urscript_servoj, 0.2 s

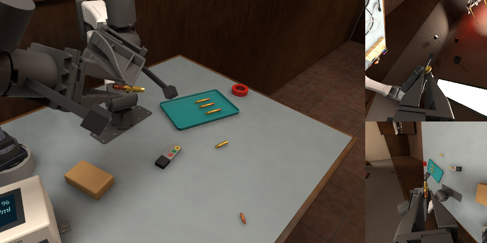R joints 52 0 90 35 55 -117, 294 112 308, -5 88 -47, 12 -47 -88, 19. L joints 24 -64 154 -10 61 -54, 285 143 295, 59 -80 15, 34 41 85, 9. Camera 584 -111 527, -46 64 -62, 79 62 5
servoj([0.9150, -0.0027, 1.5792, 0.6096, 0.9596, -2.0463]) # right
rq_move(189) # right
servoj([0.4218, -1.1125, 2.6924, -0.1778, 1.0642, -0.9512]) # left
rq_move(225) # left

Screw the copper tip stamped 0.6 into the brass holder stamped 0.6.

servoj([0.9174, -0.0030, 1.5785, 0.5880, 0.9553, -1.8779]) # right
rq_move(238) # right
servoj([0.4219, -1.1122, 2.6924, -0.1730, 1.0627, -0.9511]) # left
rq_move(241) # left
